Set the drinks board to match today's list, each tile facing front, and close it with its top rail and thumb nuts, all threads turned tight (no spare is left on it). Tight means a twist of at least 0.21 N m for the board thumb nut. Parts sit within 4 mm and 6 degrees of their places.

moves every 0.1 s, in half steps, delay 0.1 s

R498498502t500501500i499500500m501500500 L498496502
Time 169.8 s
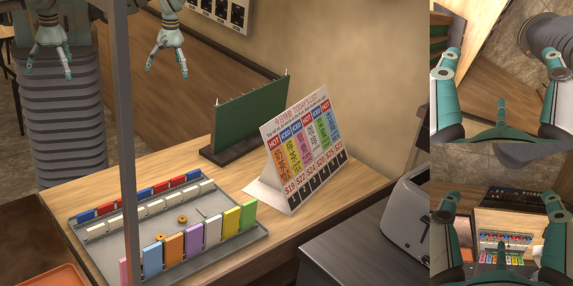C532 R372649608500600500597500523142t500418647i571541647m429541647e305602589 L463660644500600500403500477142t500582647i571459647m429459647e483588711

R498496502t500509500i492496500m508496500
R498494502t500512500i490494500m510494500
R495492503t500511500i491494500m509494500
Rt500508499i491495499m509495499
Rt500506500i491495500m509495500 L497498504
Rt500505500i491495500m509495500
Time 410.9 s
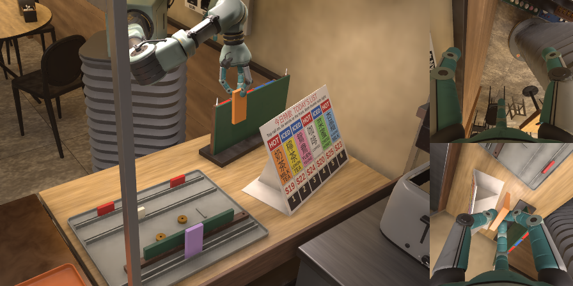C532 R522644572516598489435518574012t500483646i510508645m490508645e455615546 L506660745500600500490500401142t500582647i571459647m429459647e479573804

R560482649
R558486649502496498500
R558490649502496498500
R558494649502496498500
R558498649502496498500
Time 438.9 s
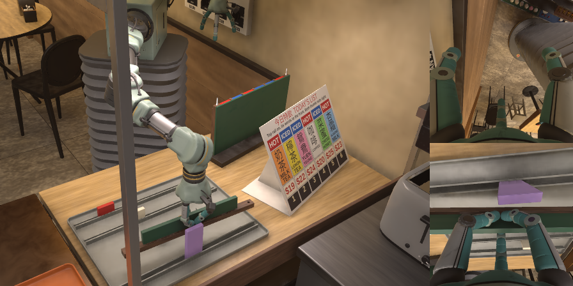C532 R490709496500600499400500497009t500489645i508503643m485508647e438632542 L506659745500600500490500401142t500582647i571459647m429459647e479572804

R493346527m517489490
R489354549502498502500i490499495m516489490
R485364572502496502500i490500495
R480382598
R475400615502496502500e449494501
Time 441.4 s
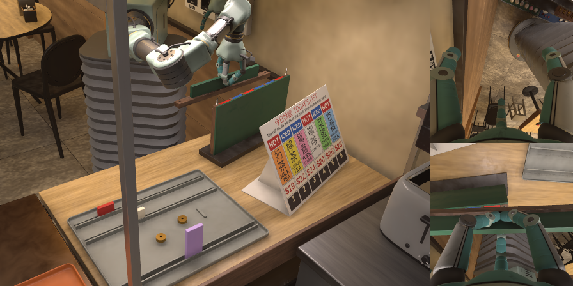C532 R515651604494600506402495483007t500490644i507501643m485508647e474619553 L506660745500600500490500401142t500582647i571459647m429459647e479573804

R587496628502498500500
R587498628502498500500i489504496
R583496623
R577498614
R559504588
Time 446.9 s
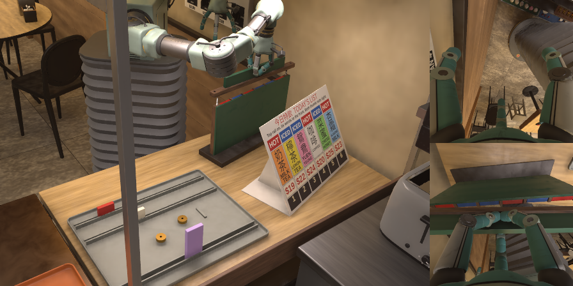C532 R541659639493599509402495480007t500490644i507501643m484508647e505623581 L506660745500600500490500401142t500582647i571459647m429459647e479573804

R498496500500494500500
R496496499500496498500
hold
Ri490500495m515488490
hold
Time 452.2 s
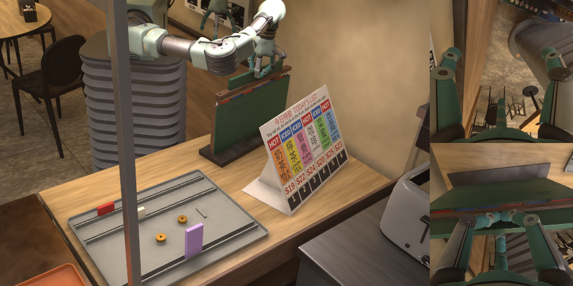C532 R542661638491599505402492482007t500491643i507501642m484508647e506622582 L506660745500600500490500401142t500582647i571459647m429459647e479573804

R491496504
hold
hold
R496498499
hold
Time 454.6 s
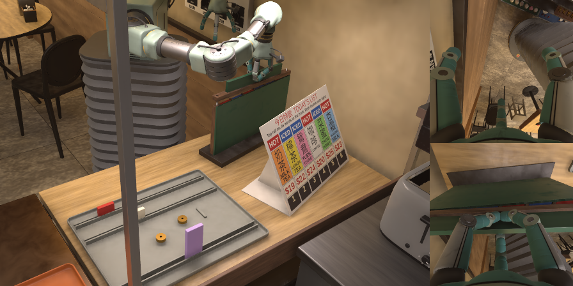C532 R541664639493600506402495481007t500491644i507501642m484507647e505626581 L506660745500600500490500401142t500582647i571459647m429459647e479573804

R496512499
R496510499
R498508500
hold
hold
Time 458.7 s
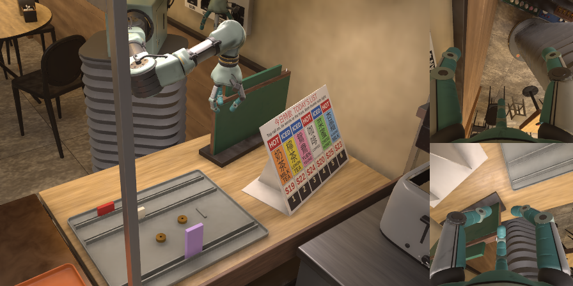C532 R509663576497600505403496526041t500472646i524514647m475514647e451625544 L506659745500600500490500401142t500582647i571459647m429459647e479573804

R436576381494542499500
R436578383494542499500
R436578383494542499500
R438578383496542499500
R438578383496540499500
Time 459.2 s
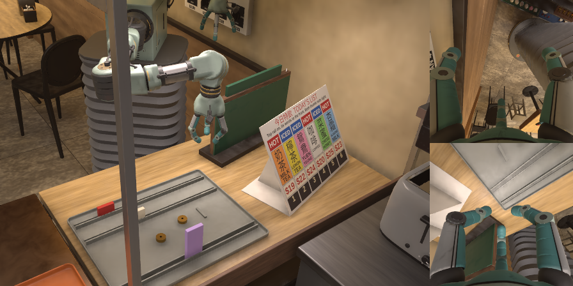C532 R497678554498600503414497551041t500471646i525514647m475515647e429626541 L506659745500600500490500401142t500582647i571459647m429459647e479573804

R438578383496538499500
R438578383494536499500
R438578383494532497500
R438580383496530497500
R438578383496526497500
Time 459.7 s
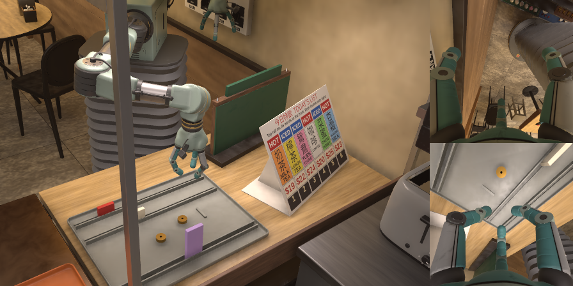C532 R487692533499600502428498570041t500471646i525514647m475515647e417624542 L506659745500600500490500401142t500582647i571459647m429459647e479573804

R438578385496522499500
R438576385496516499500
R441574390
R447566401498506500500
R456554419
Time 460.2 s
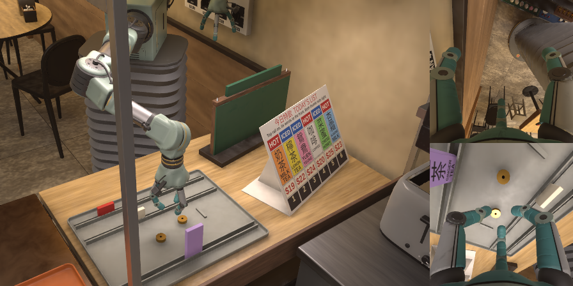C532 R474710509499600501440499580041t500471646i525514647m475515647e417625542 L506659745500600500490500401142t500582647i571459647m429459647e479573804

R468538441
R480522466
hold
hold
R498498500498500500500
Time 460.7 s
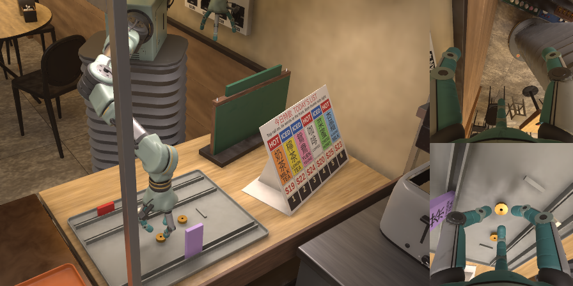C532 R468718497499600500441499581041t500471646i525514647m475515647e422628541 L506659745500600500490500401142t500582647i571459647m429459647e479573804

R498496502
hold
R497500504
R497512504
R497524504
R499534504
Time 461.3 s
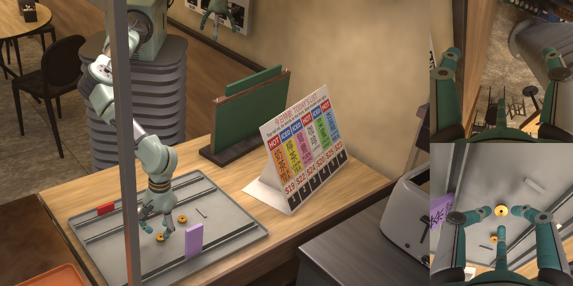C532 R468719497500600500441500581041t500471646i525514647m475515647e422628541 L506659745500600500490500401142t500582647i571459647m429459647e479573804

R499536504
R499534504
R497528504
R496518501
hold
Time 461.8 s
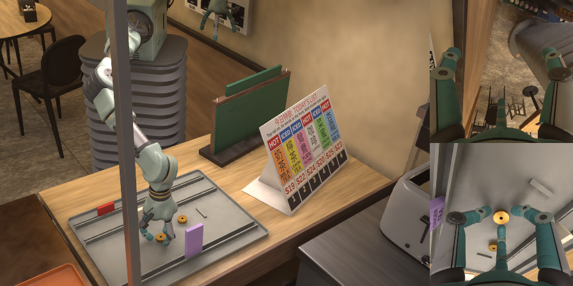C532 R468726497499600500441500581041t500471646i525514647m475515647e425631541 L506659745500600500490500401142t500582647i571459647m429459647e479573804

hold
Rt500506500i494497500m506496500
Rt500502500i498499500m502499500
Rt500504499i494497498m507496498
Rt500505498i493496497m509495497
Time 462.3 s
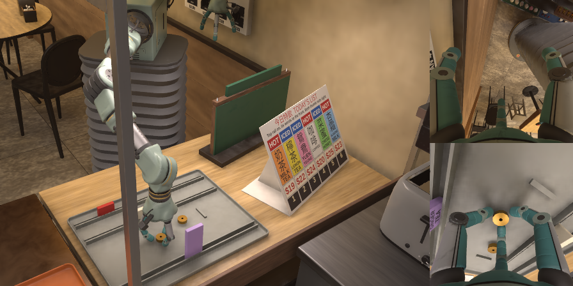C532 R468727497500600500441500581035t500475646i522513647m478513647e426631541 L506660745500600500490500401142t500582647i571459647m429459647e479573804

Rt500506498
Rt500504499m505497498
Rt500503499i496498499
hold
hold
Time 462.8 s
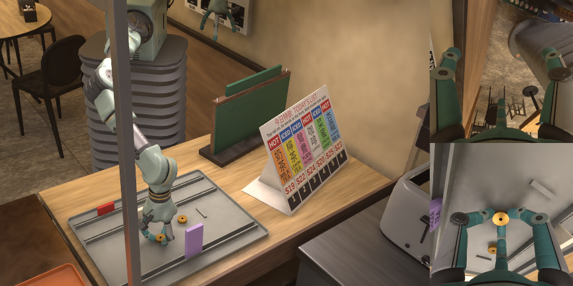C532 R468727497500600500441500581025t500478645i517510645m483510645e426631541 L506659745500600500490500401142t500582647i571459647m429459647e479573804

hold
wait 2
R501496506
hold
R501494506500500498500
hold
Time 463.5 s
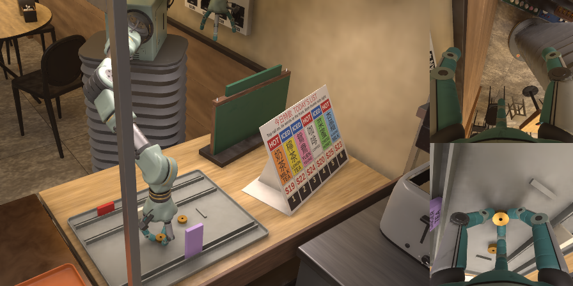C532 R468727498500600500441500581025t500478645i517510645m483510645e426631541 L506659745500600500490500401142t500582647i571459647m429459647e479573804

hold
Ri497497499
hold
hold
R500480502
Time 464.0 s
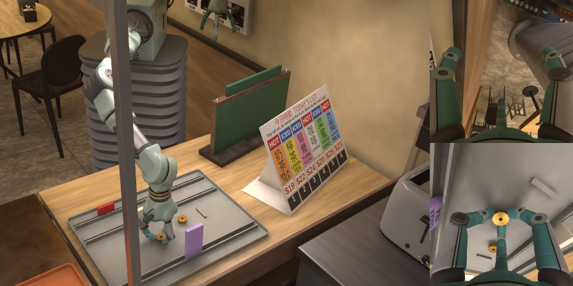C532 R468727498500600500441500581025t500478645i517510645m483510645e426631541 L506659745500600500490500401142t500582647i571459647m429459647e479573804

R499454504i496498498
R503426517
R508404536
R518400566500496500500e442470506 Le502498498
R528404592500490500500e444476506
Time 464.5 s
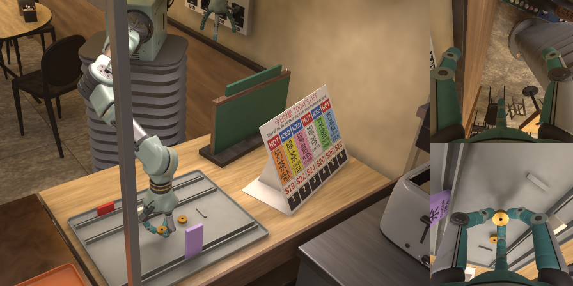C532 R469719500500600500441500581025t500478645i517510645m483510645e421628542 L506659745500600500490500401142t500582647i571459647m429459647e479573804

R537410612500484500500
R539416623500480500500
R540418627500476500500
R540418629500472500500
R540418629500468500500
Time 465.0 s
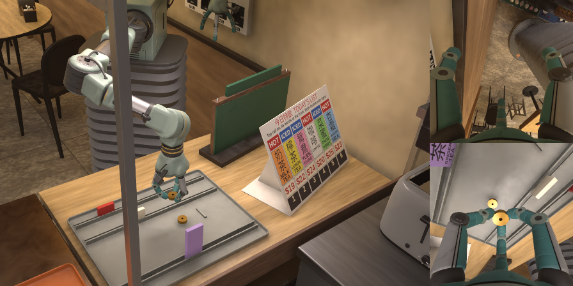C532 R476702519500600500434500575025t500478645i517510645m483510645e412623543 L506660745500600500490500401142t500582647i571459647m429459647e479572804

R540418629500468500500
R540420629500466500500
R540420629500466500500
R540420629502464500500
R540418629502464500500
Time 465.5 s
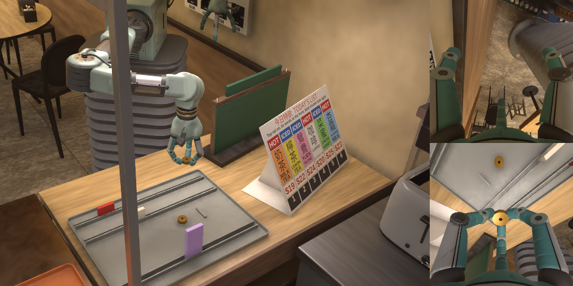C532 R484687543501600499419501559025t500478645i517510645m483510645e414622543 L506659745500600500490500401142t500582647i571459647m429459647e479572804

R539420631502466500500
R541422631500468500500
R541428633500470500500
R542432636500472500500e633516506 Le502502498
R542440638500474500500
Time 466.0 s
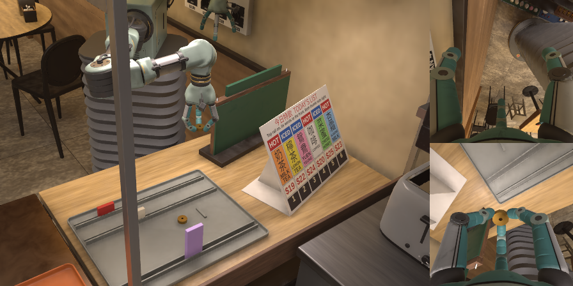C532 R493672568501600500408501540025t500478645i517510645m483510645e429625541 L506659745500600500490500401142t500582647i571459647m429459647e479572804

R544446640500478500500
R542456638500482500500
R539466633
R534478616
R526486594
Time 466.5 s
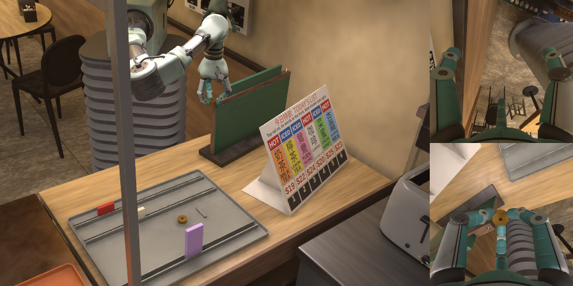C532 R501664591501600499404501527025t500478645i517510645m483510645e456626545 L506660745500600500490500401142t500582647i571459647m429459647e479573804

R517494564
R508496536
hold
hold
hold
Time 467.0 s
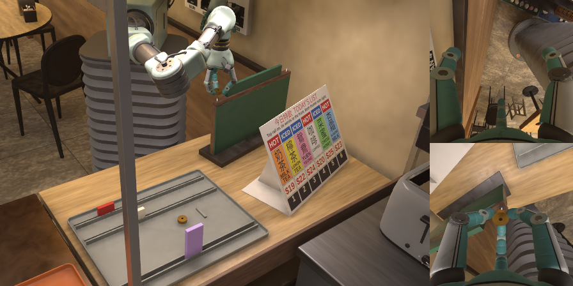C532 R506662606501600499403501526025t500478645i517510645m483510645e470627551 L506660745500600500490500401142t500582647i571459647m429459647e479573804

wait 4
R498498500
hold
hold
R496500499
R496504499498498502500
R494508499496498501500
